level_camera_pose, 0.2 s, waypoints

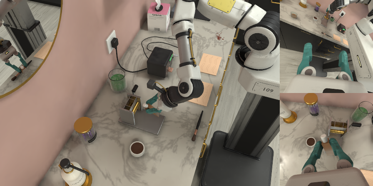R -5 749 520, -67 72 16, 5 -17 98, 18. L 507 623 229, -75 41 52, 44 -29 85, 72. Camera 938, -5 79 62, 100 6 0
R499687380433572516505483598018 L627656307425541552544471585072

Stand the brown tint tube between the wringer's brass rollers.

R493684386423561521515485598000 L627656307425541552544472585072
